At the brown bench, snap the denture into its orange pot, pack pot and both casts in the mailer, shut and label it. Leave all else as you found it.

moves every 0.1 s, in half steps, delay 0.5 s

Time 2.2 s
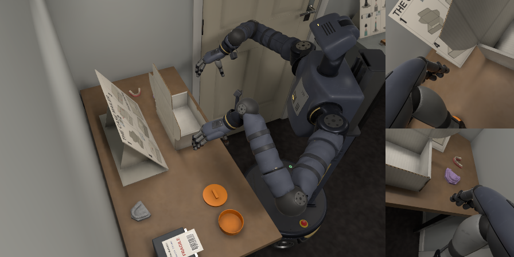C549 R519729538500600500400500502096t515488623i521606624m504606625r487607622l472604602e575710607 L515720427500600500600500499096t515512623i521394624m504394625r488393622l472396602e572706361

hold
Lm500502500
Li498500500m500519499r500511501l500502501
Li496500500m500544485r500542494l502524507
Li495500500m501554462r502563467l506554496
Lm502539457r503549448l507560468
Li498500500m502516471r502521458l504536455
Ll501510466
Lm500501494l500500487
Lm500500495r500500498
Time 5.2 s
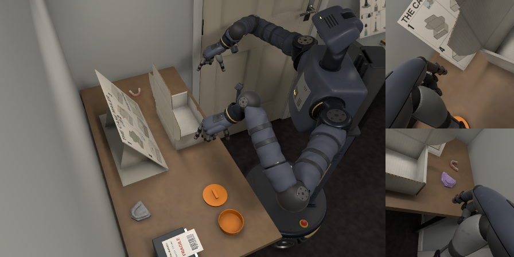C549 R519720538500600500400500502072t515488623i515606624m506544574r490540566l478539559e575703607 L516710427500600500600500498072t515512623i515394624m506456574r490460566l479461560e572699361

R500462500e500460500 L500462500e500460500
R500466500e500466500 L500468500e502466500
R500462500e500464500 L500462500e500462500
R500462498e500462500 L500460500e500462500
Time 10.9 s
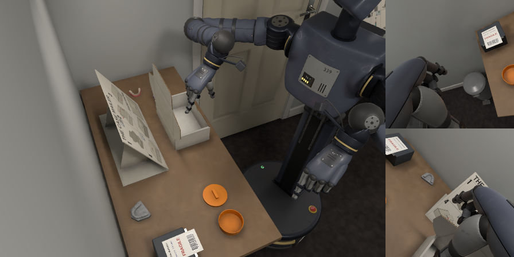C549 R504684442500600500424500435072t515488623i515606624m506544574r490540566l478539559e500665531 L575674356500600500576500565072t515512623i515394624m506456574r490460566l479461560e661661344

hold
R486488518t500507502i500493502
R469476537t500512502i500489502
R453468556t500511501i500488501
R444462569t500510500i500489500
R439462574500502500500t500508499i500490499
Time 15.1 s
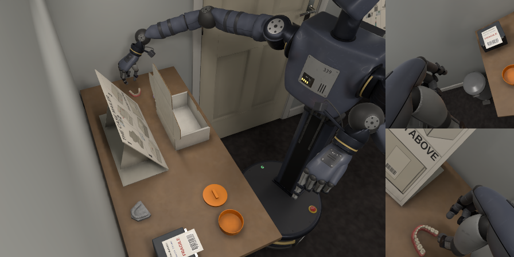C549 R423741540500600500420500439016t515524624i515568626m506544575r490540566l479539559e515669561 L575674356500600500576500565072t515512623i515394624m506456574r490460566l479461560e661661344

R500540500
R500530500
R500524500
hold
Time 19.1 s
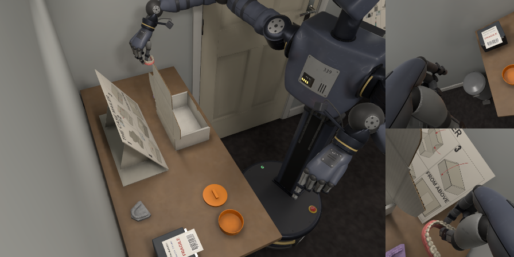C549 R445702530500600500437500422000t515534624i516555625m506545565r490542558l479542552e532649578 L575674356500600500576500565072t515512623i515394624m506456574r490460566l479461560e661661344

R564482421500484498500
R561492418498486498500
R561498416498486500500
R561500414500486500500
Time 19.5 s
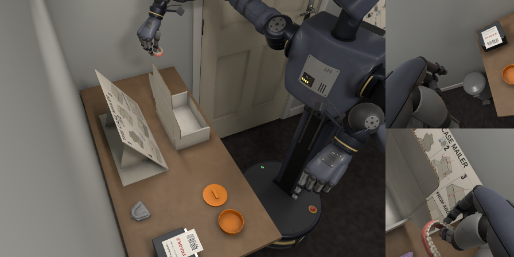C549 R458686520500600500447500415000t515534624i516555625m506545565r490542558l479542552e536646581 L575674356500600500576500565072t515512623i515394624m506456574r490460566l479461560e661661344

R561500414500486500500
R561500416498486498500
R561500416498486498500
R561500414500486500500
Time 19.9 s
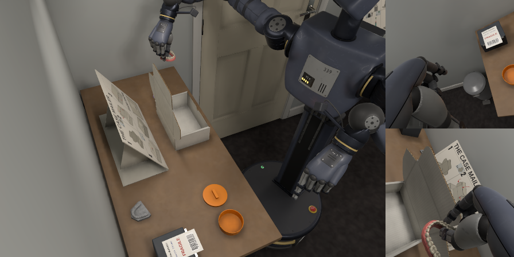C549 R472681503500600500457500410000t515534624i516555625m506545565r490542558l479542552e535647580 L575674356500600500576500565072t515512623i515394624m506456574r490460566l479461560e661661344

R556498421500486500500
R534498451
R511500484
R502500500498500500500
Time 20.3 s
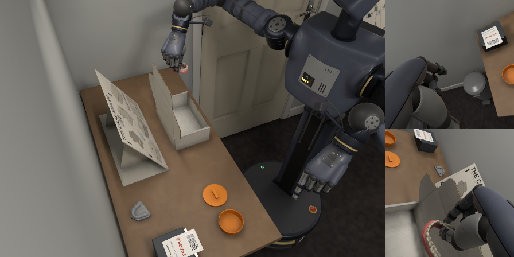C549 R483681486499600501466500406000t515534624i516555625m506545565r490542558l479542552e527652575 L575674356500600500576500565072t515512623i515394624m506456574r490460566l479461560e661661344

hold
hold
R526500462500494500500e477512471
R551500424500488500500
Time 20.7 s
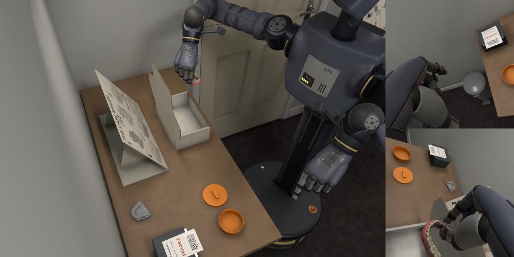C549 R496681468500600501476501403000t515534624i516555625m506545565r490542558l479542552e516660564 L575674356500600500576500565072t515512623i515394624m506456574r490460566l479461560e661661344

R562500410502486500500
R564500412500486500500
R563498416500486500500
R563500418500486500500
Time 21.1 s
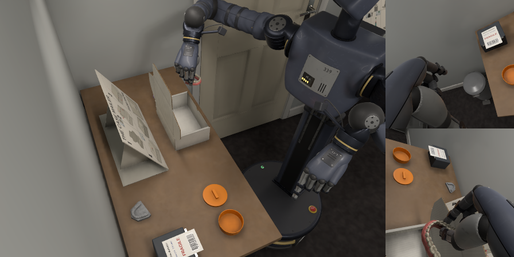C549 R496681468500600500476500403000t515534624i516555625m506545565r490542558l479542552e517660564 L575674356500600500576500565072t515512623i515394624m506456574r490460566l479461560e661661344

R561500416498486502500
R561500414498486502500
R561500414500486500500e488498394
R561498414500486500500
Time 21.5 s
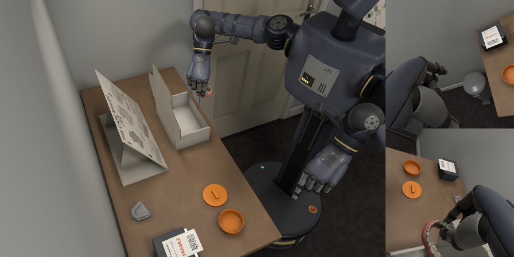C549 R508681450500600500485500401000t515534624i516555625m506545565r490542558l479542552e506667546 L575674356500600500576500565072t515512623i515394624m506456574r490460566l479461560e661661344

R561498416498486500500
R561502418498486500500
R557508415500486500500
R553516414500486500500
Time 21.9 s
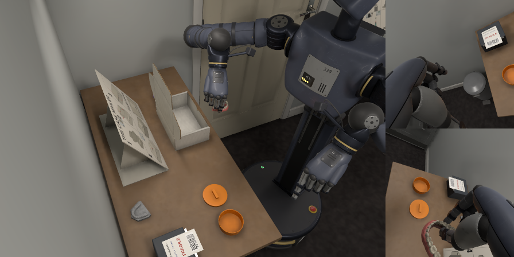C549 R522681432500600500496500400000t515534624i516555625m506545565r490542558l479542552e500670522 L575674356500600500576500565072t515512623i515394624m506456574r490460566l479461560e661661344

R545530415498484500500
R532546417498484500500t502508498i501493498
R517562424498484500500
R503574433498484500500
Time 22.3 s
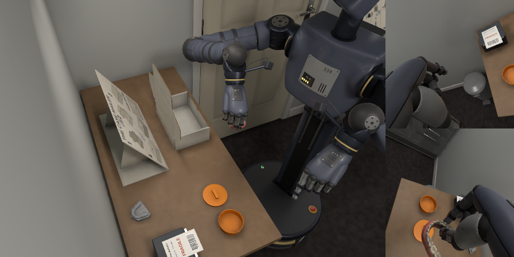C549 R534681415500600500506500400000t515534624i516555625m506545565r490542558l479542552e500670499 L575674356500600500576500565072t515512623i515394624m506456574r490460566l479461560e661661344

R489584443498484500500
R479590451498484500500
R476594455498486500500
R474594456498486500500
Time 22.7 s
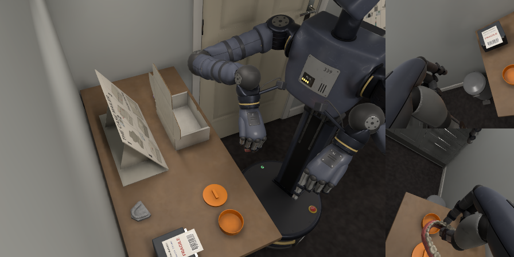C549 R545686396500600501517501402000t515534624i516555626m506545565r490542558l479542552e505672481 L575674356500600500576500565072t515512623i515394624m506456574r490460566l479461560e661661344

R474592456498486502500e524530480
R473592458498488502500e527526475
R475590461498488500500e532526472
R477584463498488500500
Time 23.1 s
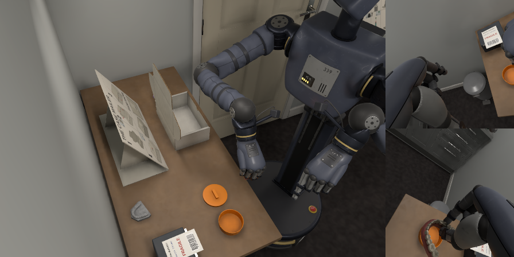C549 R545703381500600501530501404000t516535624i516555626m506545565r490542558l479542552e511680474 L575674356500600500576500565072t515512623i515394624m506456574r490460566l479461560e661661344

R481566472498490500500
R485544481500494500500
R492524490500498502500
hold
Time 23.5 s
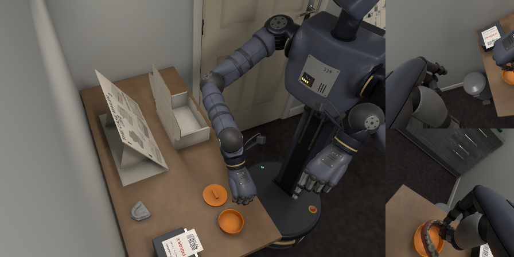C549 R539725370500600500541501409000t516535624i516555626m506545565r490542558l479542552e517687468 L575674356500600500576500565072t515512623i515394624m506456574r490460566l479461560e661661344

hold
hold
R498522498
R499542496
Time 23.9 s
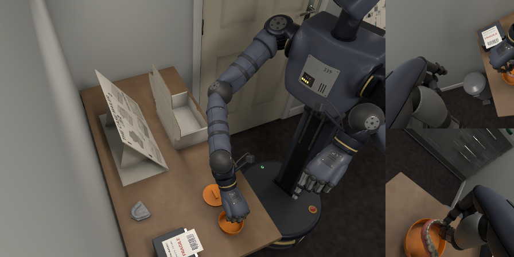C549 R535740363500600501548500412000t516535624i516555626m506545565r490542558l479542552e524690462 L575674356500600500576500565072t515512623i515394624m506456574r490460566l479461560e661661344

R501544496t500508498
R500536498
R502530500
R502528502
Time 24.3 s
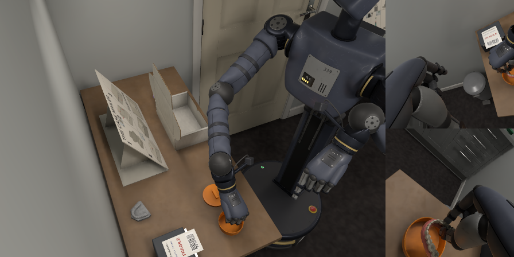C549 R535741363499600500548500412000t516535624i516555626m506545565r490542558l479542552e524691461 L575674356500600500576500565072t515512623i515394624m506456574r490460566l479461560e661661344

R501526504
R501524506
R499522504
R499522504
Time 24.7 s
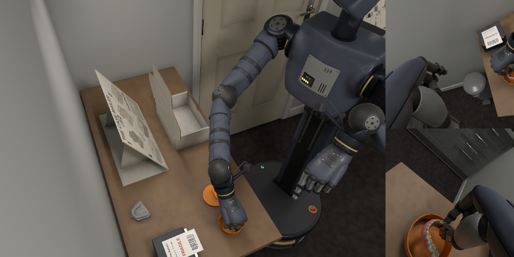C549 R535750362500600500548500412000t516535624i516555626m506545565r490542558l479542552e528694460 L575674356500600500576500565072t515512623i515394624m506456574r490460566l479461560e661661344

R502512502
R500504500500498500500
hold
hold
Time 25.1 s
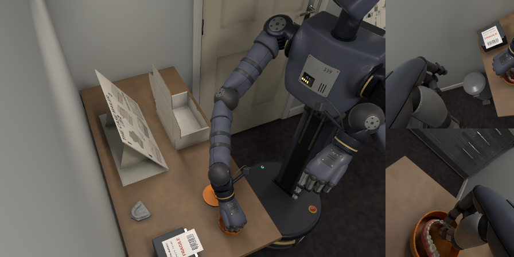C549 R535755363500600500548500412000t516535624i516555626m506545565r490542558l479542552e530696460 L575674356500600500576500565072t515512623i515394624m506456574r490460566l479461560e661661344

hold
hold
Rt500504499i501496499 Lt500492502i500508502
Rt501500500i500499500 Lt500488502i500511502
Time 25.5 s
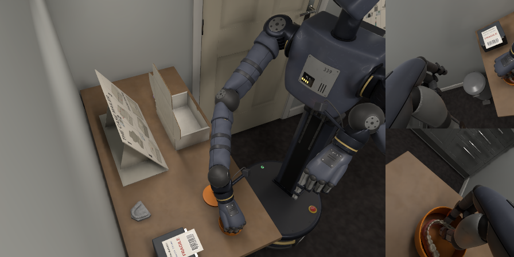C549 R535759363500600500548500412000t516535624i516555626m506545565r490542558l479542552e531697460 L575674356500600500576500565072t515512623i515394624m506456574r490460566l479461560e661661344

Rt500498500i500501500 Lt500489501i500513501
Rt500497500i500503500 Lt500490500i500511500
Rt500497500i500504500 Lt500491499i500510499
Rt500498500i499503500 Lt500490500i500511500
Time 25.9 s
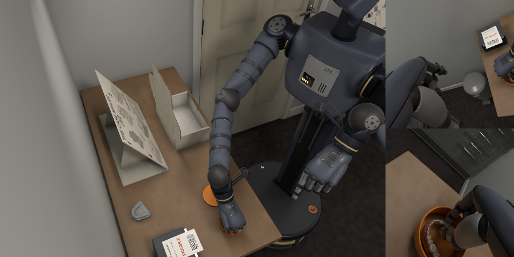C549 R535759363500600500548500412000t516535624i516556626m506545565r490542558l479542552e531697460 L575674356500600500576500565072t515512623i515395624m506456574r490460566l479461560e661661344

Lt500489500i500512500
Ri499501499 Lt500489500i500512500
Lt500491500i500507500
Lt500491500i500505500
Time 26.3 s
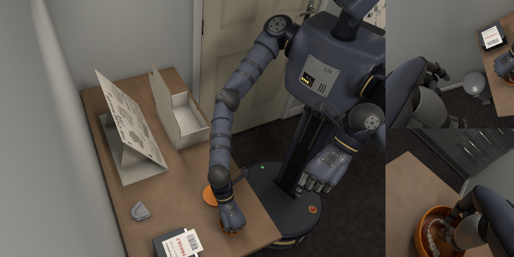C549 R535758363500600500548500412004t516532625i516558626m506545565r490542558l479542552e531697460 L575674356500600500576500565048t515497625i515412626m506456574r490460566l479461560e661661344

Lt500498499i500505499r500500499
Lt501484496i502520495m500500498r500500497l500500498
Lt500498500i500502500m499500500r500500499l501500500
Lt501484497i501512497m500500499r500500499l500500499
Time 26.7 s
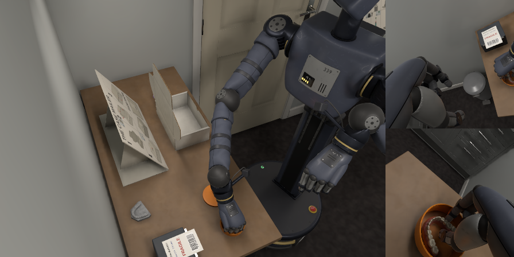C549 R535758363500600500548500412006t516531625i515560626m506545565r490542558l479542552e531697460 L575674356500600500576500565028t515484625i515426625m506456574r490460566l479461560e661661344

R500500502 Lt499505501i498491502m500500501r500500502l500500501
R499500504t500499500 Lt499505501r500500501
R499496504i500499500 Li499490502
R497488504
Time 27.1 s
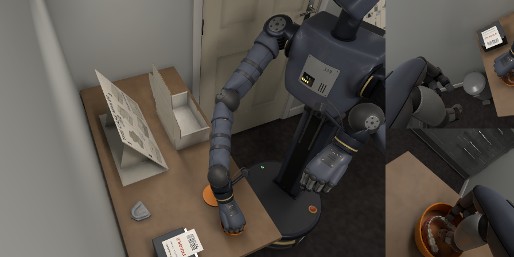C549 R535758363500600500548500412006t516531624i515561625m506545565r490542558l479542552e531697460 L575674356500600500576500565009t516472623i516440623m506457573r490460565l479461559e661661344

R497470504t500501500 L493508507
R497452504500502500500t500502500i500501500m500499503r500500502l500499502 L481524515500504500500
R493446515500504500500m500499505r500500504l500498503e465482524 L467540524500506500500
R483450533500510500500t499501500m500500504r500499504l500499502 L453554534500506500500
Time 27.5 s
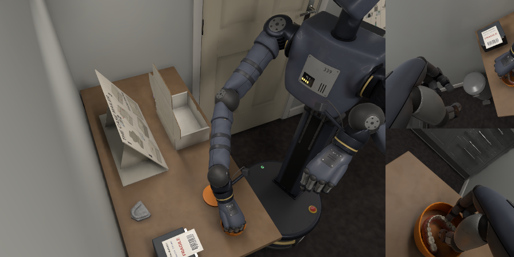C549 R535758363500600500548500412007t516531625i515561626m506545565r490542558l479542552e530697460 L575674356500600500576500565014t515474624i515433625m506457574r490460566l478461560e661661344

R473454556500516498500m500501504r500500503l501498503 L445564540500508500500
R465458577500520498500i500499500m500501503r500500502l501498503 L443566544500510500500
R461458588500524500500m500500502r500500502 L443566544500508500500
R460458590500524500500m500500502r500500502l500500502 L445568542500508502500
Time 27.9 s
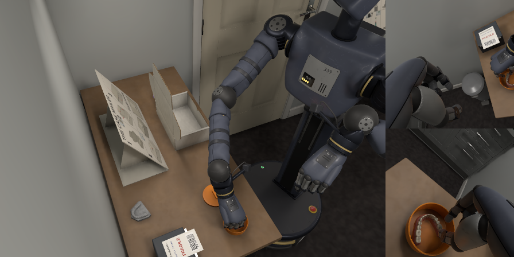C549 R534750364499600500547500412006t516532624i516561626m506544566r490542559l478541553e527696462 L572678358500600500577500564017t515475624i515431625m506457574r490460566l478461560e659662344

R459458588502524498500 L445568542500510502500
R459460588502524498500m500500502r500499502e466482591 L445568540500510500500
R459460588502524498500l500501501e470476592 L443568540500508500500
R458458590500526498500m500499501 L443568542500508502500
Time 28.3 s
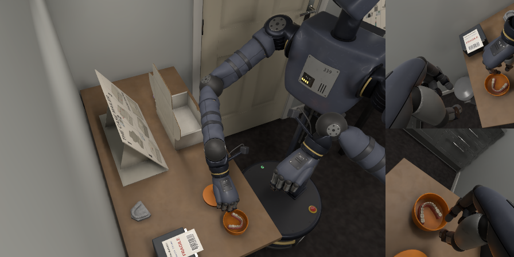C549 R528740378499600500535500406005t515532624i516561626m506545571r490542563l479538557e516694476 L560692367501600500581499559017t515475624i515431625m506457574r490460566l478461560e649669345

R458458590500526498500 L445566542500508502500e453530524
R458460590502524500500 L445566542500508502500e452528525
R459458588502524500500 L445566540500510502500
R459458588502524498500 L445568540500510500500
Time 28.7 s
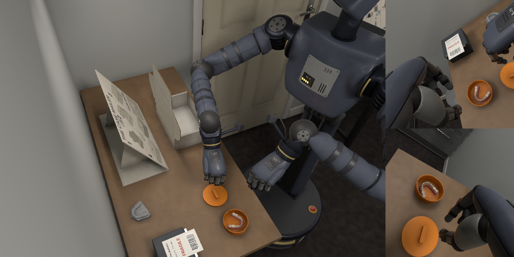C549 R519731398499600500517500401005t515532624i516561626m507544573r490541565l479538559e507692497 L548707376501600501585499553017t515475624i515431625m506457574r490460566l478461560e638677348

R459460584502524498500 L446566538500508500500
R463462578500522500500 L448562539500508502500
R469468565500518500500 L455552532500506502500
R478478549500514498500 L469540523500504502500
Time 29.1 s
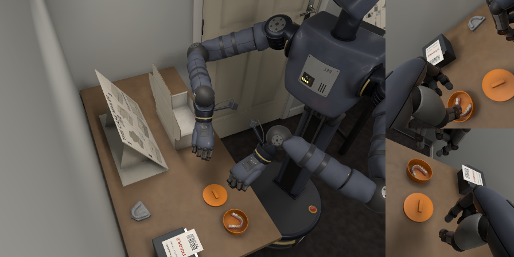C549 R510722418499600500498500400005t515532625i516561626m507543574r490540566l478539560e504687518 L535722385500600500588500547017t515475624i515431625m506457574r490460566l478461560e626684353

R488486528502508500500 L481522513500504502500
L493510505
hold
hold
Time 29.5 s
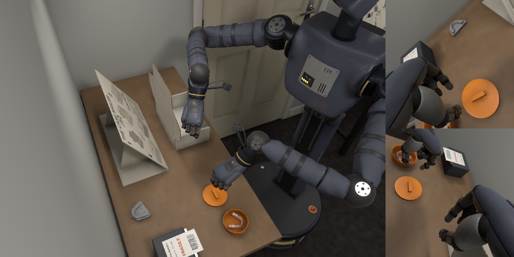C549 R501713436500600500480500402005t515532625i516561626m507543574r490540566l478539560e505679537 L523736394501600500591499541017t515475624i515431625m506457574r490460566l478461560e616691361

hold
L501522494500498500500e502504500
L502548490500496500500e507514503
R500500500 L502562490
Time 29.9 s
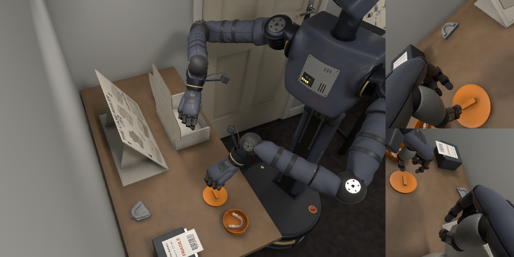C549 R499711441500600500475500403005t515532625i516561626m507543574r490540566l478539560e506676543 L520740397500600500592500539017t515475624i515431625m506457574r490460566l478461560e613694365

L500560492500498500500
L501552496
L500538500
L500520500
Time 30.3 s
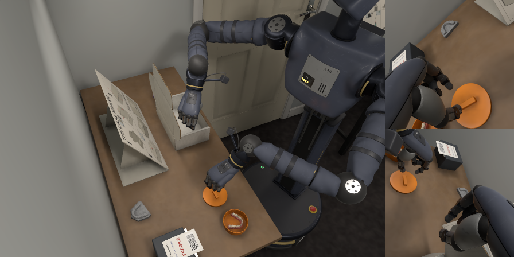C549 R499711441500600500475500403005t515532625i516561626m507543574r490540566l478539560e506676543 L520744396500600500592500540017t515475624i515431625m506457574r490460566l478461560e613694365

hold
hold
Lt501496500i500503500
Lt501495500i500504500
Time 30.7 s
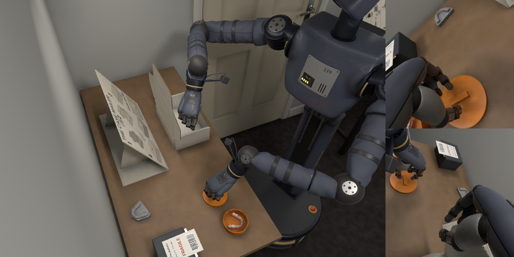C549 R499711441500600500475500403005t515532625i516561626m507543574r490540566l478539560e506676543 L520756395501600500591499541017t515475624i515431625m506457574r490460566l478461560e614700367

Lt500495500i500504500
Lt500496500i500505500
Lt500497500i500505500
Lt500501500i500505500
Li501506500
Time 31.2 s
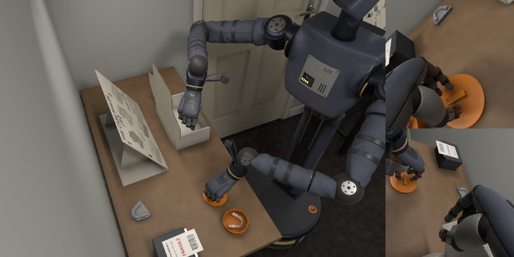C549 R499711441500600500475500403005t515532625i516561626m507543574r490540566l478539560e506676543 L520758395500600500591500541014t515473624i515432625m506457574r490460566l478461560e615701368

Li501506500
Li501506500
Li500506500
Li500507499
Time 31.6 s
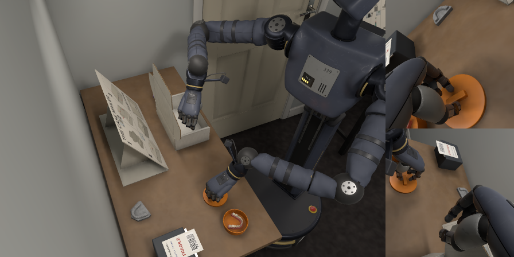C549 R499711441500600500475500403005t515532625i516561626m507543574r490540566l478539560e506676543 L520758395500600500591500541008t515470624i515437626m506457574r490460566l478461560e615701368

L502502500t500495499
Lt501488498i502510496m500500498r500499498l501500498
Lt502482495i503516493m500500497r500500497
Lt501482495i503517493m500500497r500500497l501500497
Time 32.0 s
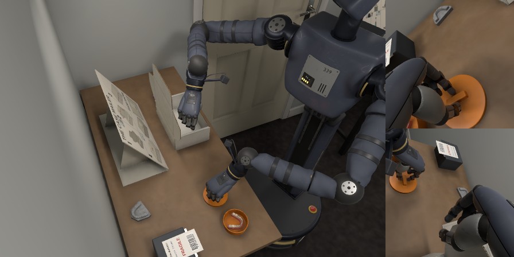C549 R499711441500600500475500403005t515532625i516561626m507543574r490540566l478539560e506676543 L520757395500600500591500541007t515472624i516442626m506457574r490460566l478461560e615701368

Li503517493m500500497r500500497
Lm500500497r500500497l501500498
Lm500500497r500500497l500500498
Lm500500497r500500497l500500498
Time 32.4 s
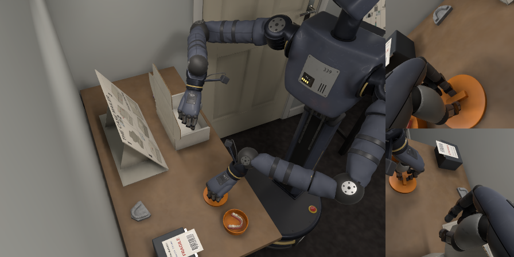C549 R499711441500600500475500403005t515532625i516561626m507543574r490540566l478539560e506676543 L520758395500600500591500541003t515469624i517447625m506456573r490460565l479461559e615701368

L500496500
L500476500m500500497r500499497l500499498
L501454496
L507442485t503483495m500499497l500499498e505470476
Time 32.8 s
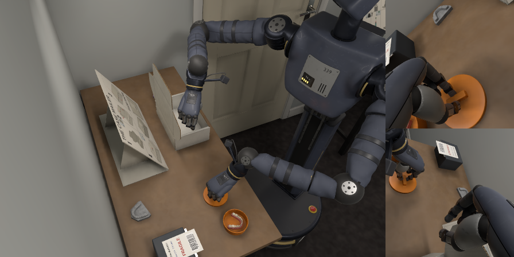C549 R499711441500600500475500403005t515532625i516561626m507543574r490540566l478539560e506676543 L520758395500600500591500541002t515469624i516447625m506456569r490460561l479461556e615701368

L516440468e516466468
L527450442r499499499l500499499e536468462
L535462421e551470457
L539466414e557470458
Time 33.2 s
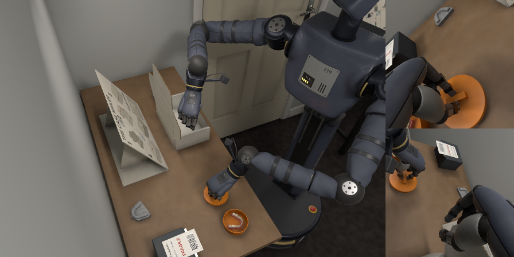C549 R499711441500600501475500403005t515532625i516561626m507543574r490540566l478539560e506676543 L520754395500600500591500541002t514469624i517447625m506456565r490460558l479460553e615700368

L538468418r500498499e556472464
L529472434
L521482455
L510490478
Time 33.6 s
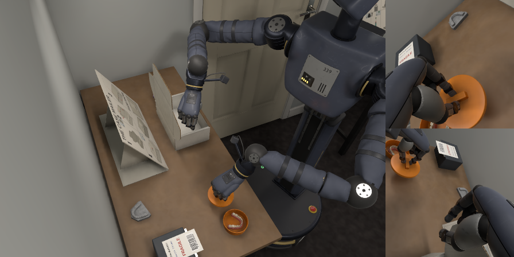C549 R499711441500600500475500403005t515532625i516561626m507543574r490540566l478539560e506676543 L524743385500600500591500541003t514469624i517447625m506455563r490459556l478459551e619694361

hold
hold
Lt504482494
L502500500
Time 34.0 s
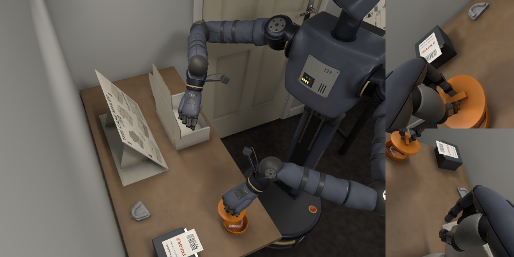C549 R499711441500600500475500403005t515532625i516561626m507543574r490540566l478539560e506676543 L532736369500600500591500541003t514469624i517447625m506455563r490457556l478459551e630688353

L513502496500498500500
L520502494
L515502495
hold
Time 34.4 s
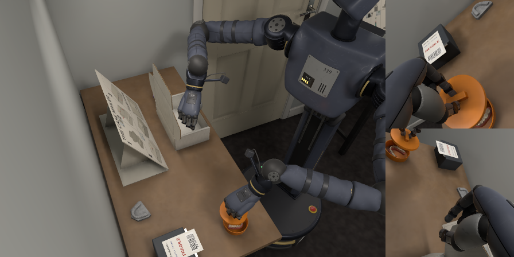C549 R499711441500600500475500403005t515532625i516561626m507543574r490540566l478539560e506676543 L532736367500600500591500541003t514469624i517447625m506455563r490457556l478459551e632687352

hold
hold
L506512503497500507500
L514526503493502515500
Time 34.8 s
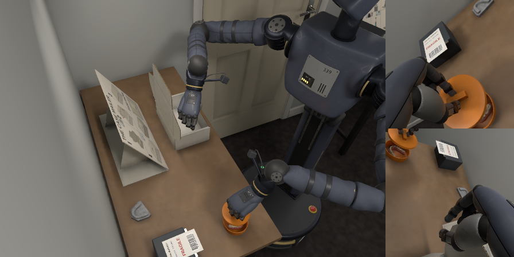C549 R499711441500600500475500403005t515532625i516561626m507543574r490540566l478539560e506676543 L535736366500600500591500542002t515468624i517447626m506455563r490457556l478459551e634687352

L520536504490502520500
L521540506490500522500
L517540505492500519500
L507536503496502511500
